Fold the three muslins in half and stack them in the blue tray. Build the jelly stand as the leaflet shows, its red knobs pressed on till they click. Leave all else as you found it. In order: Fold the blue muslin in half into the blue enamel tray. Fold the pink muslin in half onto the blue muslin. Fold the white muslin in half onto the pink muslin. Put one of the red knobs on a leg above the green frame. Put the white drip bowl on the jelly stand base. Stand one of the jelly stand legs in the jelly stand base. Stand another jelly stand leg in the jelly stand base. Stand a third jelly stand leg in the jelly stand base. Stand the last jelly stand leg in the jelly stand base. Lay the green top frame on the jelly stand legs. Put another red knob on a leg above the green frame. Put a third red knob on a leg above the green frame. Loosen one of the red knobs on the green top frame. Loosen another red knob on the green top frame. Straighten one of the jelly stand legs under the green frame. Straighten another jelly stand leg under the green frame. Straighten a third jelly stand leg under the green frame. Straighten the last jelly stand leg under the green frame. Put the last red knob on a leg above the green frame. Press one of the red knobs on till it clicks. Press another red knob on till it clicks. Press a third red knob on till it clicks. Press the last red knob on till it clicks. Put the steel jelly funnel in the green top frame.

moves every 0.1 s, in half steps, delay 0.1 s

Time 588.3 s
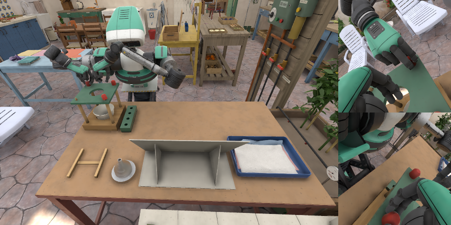C539 R373614470504600500599496516016t516530624i524559625m506563625r490543556l478542551e306604525 L401606461486599499599514508015t515469625i524439626m506437625r490460566l479461560e505603452

R498498501504500488500 L465508543499486509500t500495500i500506500m500505500e484488498
R498498501502500489500t501524491i497488495m500486494 L466514539499486509500t500495500i500506500m500505500e489488498
R498498501502500489500e498510511 L470518533499488509500t500495500i500506500m500505500
R499498503501500491500 L476524522500492504500t500495500m500505500
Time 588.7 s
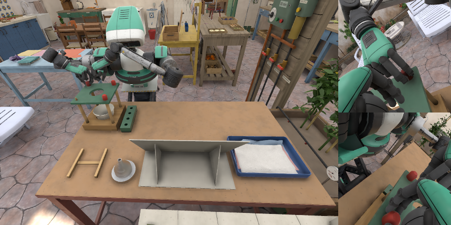C539 R373614471512599502598488516016t515531624i524560625m506564626r490543556l478542551e306605527 L394608468480598497596520517003t515463625i524446626m506444625r490460566l479461560e503601452

L483528511t500494500i499503499m500505500
Rt501522492i497486495m500484493 L491524505t500495499i499504499m500502499
L495520504t502483493i498509496m499508496r500500498l500500498
L499512503t504470485i496516493m499514492r500500497l500500497
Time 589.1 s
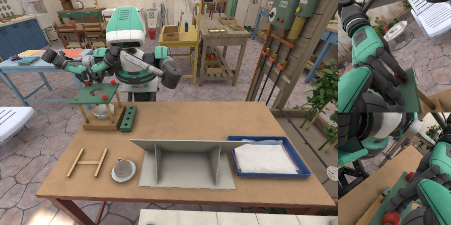C539 R373614471513599502598487516016t515531624i524560625m507564626r490543556l478542551e306605527 L392613470480598496596521519000t515457624i524450626m506448624r490460566l479461559e501603451

Lt503478490i496511495m499510495r500500497l501500497
L500500500t503488495i499508497m501504498r500500497l501499497
Lt502498498i504504498m502499500r500500497
Lt501501500i502502500m501498501r500500497l500500498
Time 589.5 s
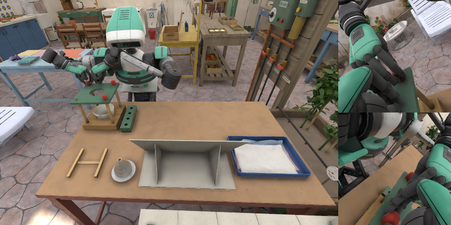C539 R373614471513599502598487516016t515531624i524560625m507564626r490543556l478542551e306605527 L392614470480598496596521519000t515456623i523450625m506449624r490460561l479460555e501604451

L498500501t500500499r500500497l500500498
L496500500i500501500r500499499l500499498
L491500499r499498500l500499500
L489502500l500500501
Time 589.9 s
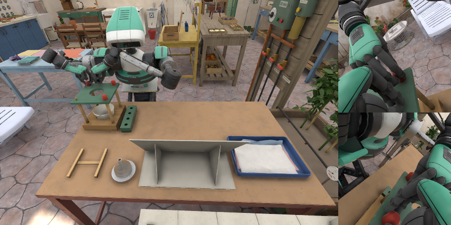C539 R373614471513599502598487516016t515531624i524560625m507564626r490543556l478542551e306605527 L391614470480598497596521519000t515457623i524450626m506448625r490459559l479459553e500604451

L489506500
L494508500
L498510501t500498500
L500512500m500501500r500500501
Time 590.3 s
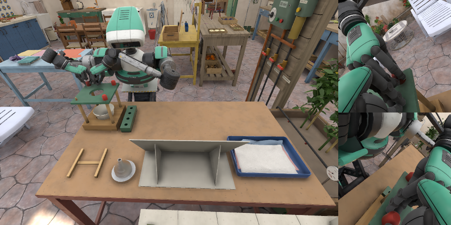C539 R373614471513599502598487516016t515531624i524560625m507564626r490543556l478542551e306605527 L389615470480598496596521519000t515457623i524450626m506448625r490458560l478460554e499604451

L500512500
L500510500i499502499
L500512500t502485494i497509496m500507496l501500501
Lt504471484i495516492m499514491r500500499l501500500
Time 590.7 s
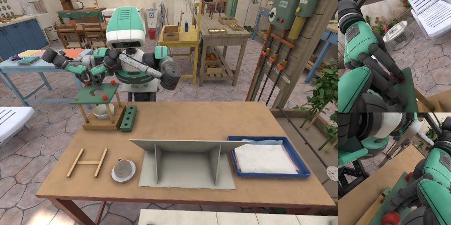C539 R373614471513599502598487516017t515530624i524559625m507564626r490543556l478542551e306605527 L390616470479598496596521519000t515455623i524450625m506449625r490459561l479460555e499605451

Rt502523492i497487495 Lt506465478i494519490m499517489r500499498l500499498
Lt506468479i495518490r500499497
L499508498m498516490l500499498
Lt506470481i495517491r500499497l500499498
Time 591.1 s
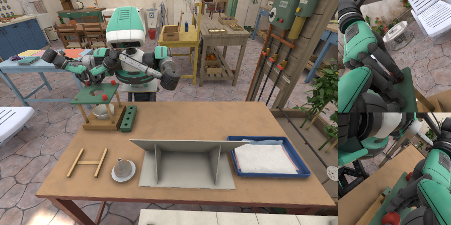C539 R373614471513599502598487516017t515530624i524560625m507564626r490543556l478542551e306605527 L389617470479598497596522518000t514451621i523451625m506450624r490458558l478459552e499605451

hold
L501512497t506469481i495518491
L501514497
L501518497
Rt502516496i498491497m499487494 L501522497t505473483i495515492m498514491r500499499l500500499
L500526496t503480488i497511494m499510494r500499498l500499498
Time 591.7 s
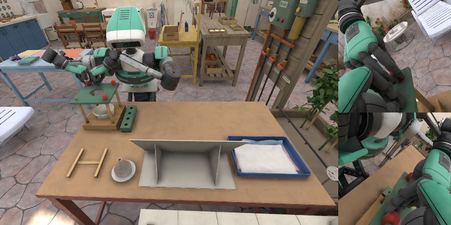C539 R373614471513599502598487516017t515530624i524560625m507564626r490543556l478542551e306605527 L389617470478597496596522519000t515451621i523452625m506450624r490457556l478458551e500606451

Lt502488493i498507497m498506497
L500528500t501496497i498501500m498502500r500499498l500499498
Rt502517495i498489496 L500528500500500496500t500507501i499496502m500498502r499499498
Ri498490496 Lt500507502i501496502m501497502r500500501l501501501
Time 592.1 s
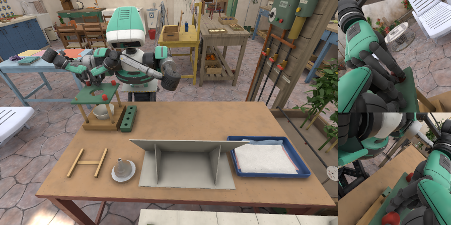C539 R373614471513599502598487516017t515530624i524560626m507564626r490543556l478542551e306605527 L389617469477597496595523519000t515450620i525453624m504450624r490456554l478457549e500606451

Rt502516495 Lt500505501r500501503l501502504
Ri498491497 Lt500504501m500497502r500502505l501502504
Lr500502504l501502504
R499498496t502521493i498490496m499486493 L499528498t499504501i502496501r500501503
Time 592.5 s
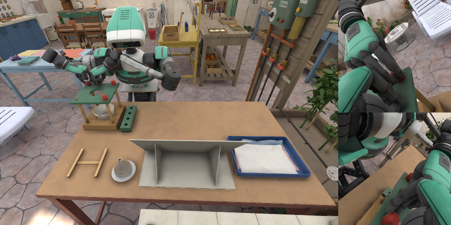C539 R373614471513599502598487516017t515529624i523559625m507564626r490543556l478542551e306605527 L389617469477597496595523519000t514454620i524453625m505450624r490458558l478459552e500606451

R499496496i498489496m499485493
R499494498 Lt499504501i503495502m500496503l500500501
R499492498t503524492i498487495m499484492 Lt500497499i501498501m500500501r500500501
Rt503528490i498486495m499482491 Lt503482492i498506497m499507497
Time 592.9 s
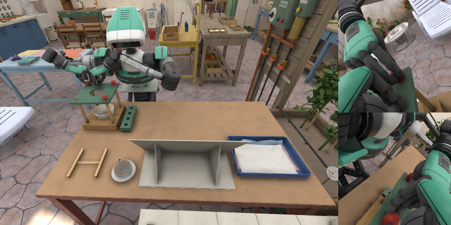C539 R373614471513599502598487516017t515529624i523559625m506564626r490543556l478542551e306605527 L389617469477597496595523519000t514454620i524454624m504450623r490458560l479460554e500606451

Rt504531488i497485494m499481490 Lt505470483i496513493m499514492r500500499l501500499
Lt505471482i495513492m500514491r500499497l501499498
Ri497486494 Lt505474484i496515492m500514491
Rt501528488i499489495m498480489 Li498516492r500499497l500499498
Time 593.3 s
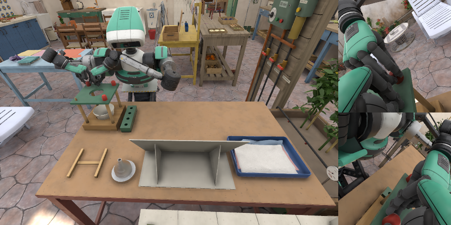C539 R373613471514599502598486516006t520537623i522552623m507562625r490543556l478542551e306605527 L389617470477597496595523519000t514450620i520454624m507450623r490458559l479459553e500606451

Rt498520490i499491496m498487494 Lt506472483
Rm499489496 Lt505473482i497516491m497514492
Ri498488496 Lt502480488i497512494m498511495r499499498l500499498
Rt499516492 Lt501488492i500508497m497506498r499499498
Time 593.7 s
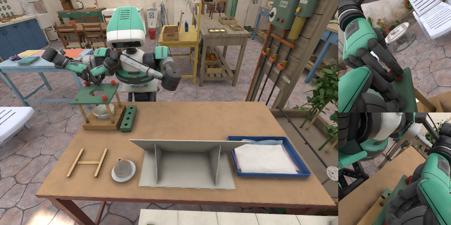C539 R374613472514599502598486516000t520546620i523554624m505555623r490543556l478542551e306605527 L389617469477597496595524519000t515449620i522452625m507450623r490457556l478459551e500606451

R494502496t498509496i499492497m500494497r500499502l500499501 Lt499495496i502503499m496502500r500499498l500499498
R496502500t496497502i500500499m500501501r500499504l501498505 Lt498503499i503499501m497498503r500499498l500499498
R495500504t495488504i500506501m501506502r500498508 Lt497508501i501495501m500495503r500499499l499500500
R495498504t496487504i500506501m501507502l501499506 Li502495502m500495504r500501502l501501502
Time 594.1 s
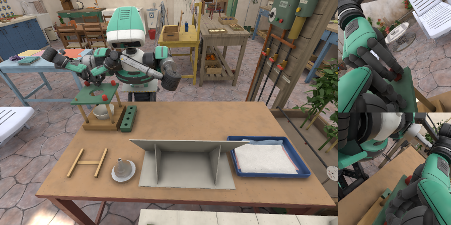C539 R374613472514599502598486516000t519545620i523555624m506555623r490542558l478541553e306605527 L389617469477597496595523519000t514450619i525454624m504451623r490456554l478457549e500606451

R495490504t496488503r500499505l500499504 Lr500502504l501502504
R494482502t497492502m500502501 Lt497506502r500502504l501502504
R494474500 Lt497506501i503495502r500501503l501501503
R493470498t500499500l500500501 Lr500501502
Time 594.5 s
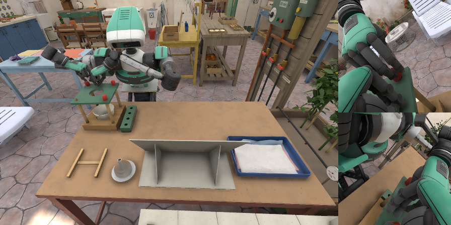C539 R373610473514599502598486516015t515531625i523561625m507562625r490540565l479539559e306605527 L389617469477597496595523519000t514452619i525453625m504451623r490458558l478459553e500606451

R494472496t501502500 Li503494502l501500501
R493476492 Lt496506501m499494504r500500501
R493486494t500501500 Ll500500501
hold
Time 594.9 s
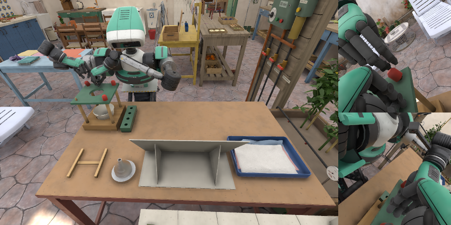C539 R372605473514599502598486516014t515532625i523561625m506562626r490540566l478539560e306604525 L389617469477597496595523519000t514453618i525454624m504452623r490459560l479460554e500606451

hold
Lm499493504
Li504493502
hold
hold
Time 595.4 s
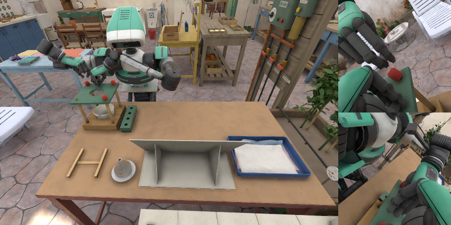C539 R372604473514599502598486516014t515532625i523561625m506562626r490540566l478539560e306604524 L390617469477597496595523519000t514454618i525454624m504452623r490458560l478460555e500606451

R496504495 Lt496505501
hold
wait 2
L498524501
L498518501
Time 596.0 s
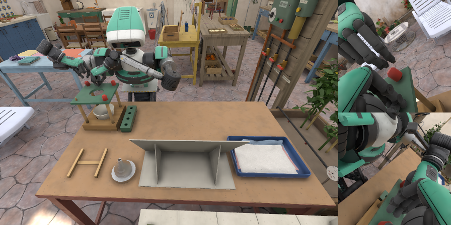C539 R371604472514599502598486516014t515532625i523561625m506562626r490540566l478539560e306604524 L390617469477597496596523519000t514454618i525454624m504451623r490458560l478460555e500606451

L499510503
L499502503
L499494503i503494502
L499486503i500498501
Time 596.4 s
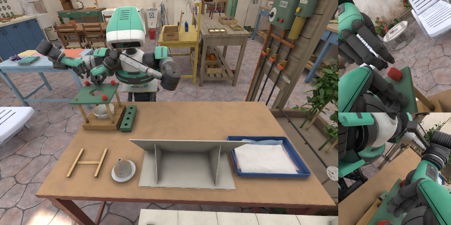C539 R371605472514599502598486516014t515532625i523561625m506562626r490540566l478539560e306604524 L390617470479598496596521519000t513456618i527450626m503450624r490458560l478460555e500605451

L503482501t500495499i498503499m500501499
L504480500t503479493i495512496m500511494
L506484500t502512503i499499500m502501500r500501506l501501505
L504488500t501511504m503500501
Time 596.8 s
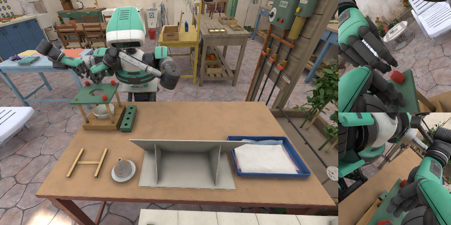C539 R371604472514599502598486516014t515532625i523561625m506562626r490540566l478539560e306604524 L390613470479598496596521519000t513452618i525454624m502448625r490459562l479460556e499603451

L504492499t500512504i500494502
L502496499t500505502
Lt501502502i499500500m501501500
hold
Lt501499501
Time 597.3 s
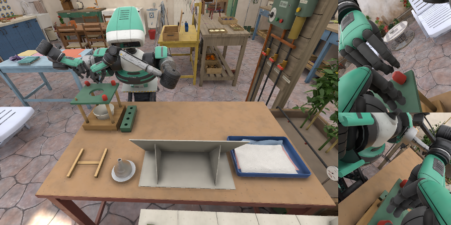C539 R371604472514599502598486516014t515532625i523561625m506562626r490540566l478539560e306604524 L391612470479598496596521519002t513465623i525449626m506448626r490459566l479461560e499603451

R499498498 L502498499t501503500i500488500m500489499
R497492499501500502500 L506492493499502498500t501509500i501483501m500484499
R496484500500500504500 L512484487500506496500t501515501i499480500m500481500
R493478498500500504500 L520478479502510493500t501517501i499482499m501482500
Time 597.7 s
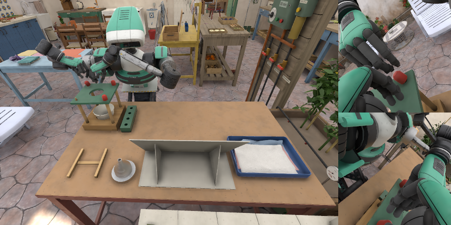C539 R371603472512599502598487516014t515532625i523561625m506562626r490540566l478539560e306603523 L392610469481598496597520517025t514473624i525433626m506433626r490459566l479461560e500602451

R492474497498500507500 L527476475503512490500t501517501i499483499m501483500
R493474498498500507500 L533482468502512489500t500517500i499483499m500483499
R495474498498500507500 L536488465502512489500t500518500i500483500m500483500
R495478498500500506500 L539494462500512489500t500514500i500486500m500486500
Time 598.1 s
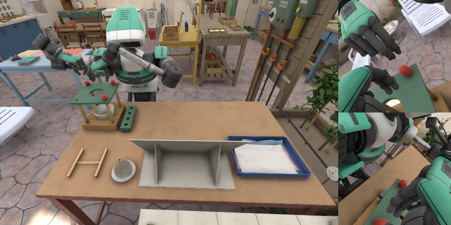C539 R369598472509600501598491516014t515532625i523561625m506562626r490540566l478539560e306602520 L397607463487599499599513510063t515492625i524414625m506414625r490459566l479461560e501602452

R496480495498500507500 L540496459499512487500t500509500i500492500
R498482494498500507500 L540498459501512487500
R499484496498500507500 L535504463502512489500
R499486498500500506500 L528514468501510491500
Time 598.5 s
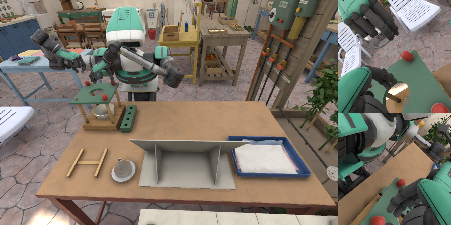C539 R368594471503600500599497516014t515532625i523561625m506562626r490540566l478539560e307600515 L406607455496600501600504500086t515504625i524403625m506403626r490459566l479461560e505603452

R501490497500500506500 L520520475500506494500
R501492497500500504500 L515520483498504494500
L509514490
L503506497
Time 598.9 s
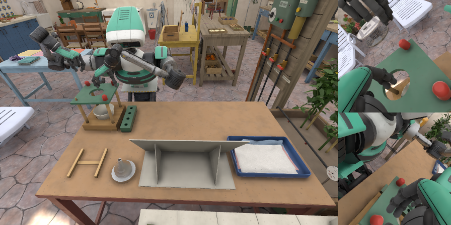C539 R368593470500600500599500516014t515532625i523561625m506562626r490540566l478539560e308598513 L410610450499600500600501497086t515504625i524403625m506403626r490459566l479461560e506605452

hold
hold
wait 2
R503498503
hold
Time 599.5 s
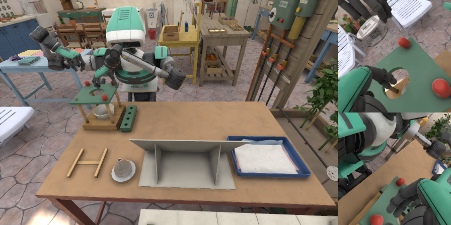C539 R368592470500600500599500516014t515532625i523561625m506562626r490540566l478539560e308598513 L410610450499600500600501497086t515504625i524403625m506403626r490459566l479461560e506605452

hold
hold
L500506500t500496500i500504500m500504500
L500514500t501490502i500505501m500505500r500500499l500500499
L502522499t500499500i500501500m500501500r500501500l500501500
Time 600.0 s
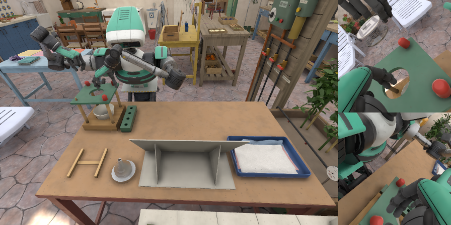C539 R368592470500600500599500516014t515532625i523561625m506562626r490540566l478539560e308598513 L410611450499600500600501497082t515502625i524405626m506405626r490459566l479461560e507606452

L502528499t500496500i500502500m500502500
L502530499t501481499i499510500m500510499r500500498l500500498e510512503
L500530500502498499500t500501499i500500499m500501500r500499500l500499500e510510503
L500526500i500497500
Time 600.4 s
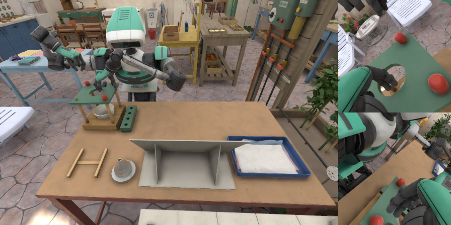C539 R368592470500600500599500516014t515532625i523561625m506562626r490540566l478539560e308598513 L410617450499600500600501497062t516489625i523412626m506412625r490460565l479461558e508608453

L500520500t499512499r500500501l500500501
Lt500505500
L500502500t500501500
hold
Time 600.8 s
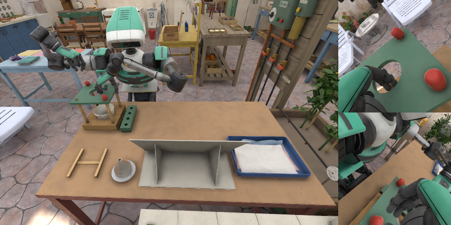C539 R368592470500600500599500516014t515532625i523561625m506562626r490540566l478539560e308598513 L410620450500600501600500498078t515500624i523407626m506407626r490460566l479461559e509610453

hold
Lt500496500i500503500m500505500
Lt500495500
Li500503500m500505500
Lt500496500i500503500m500505500
Lt500496500m500505500
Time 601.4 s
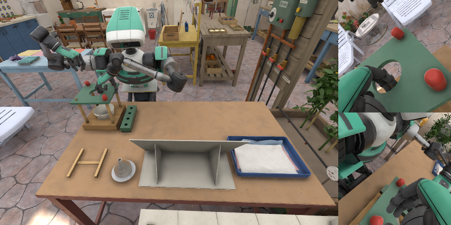C539 R368592470500600500599500516014t515532625i523561625m506562626r490540566l478539560e308598513 L410620450500600501600500498069t515495624i523410626m506413626r490460566l478461559e509610453

Lt500496500i500503500m500505500
Lt500496500i500503500m500500499
Lt500501500i500503500
Lt500501500i500503500
Li500503500
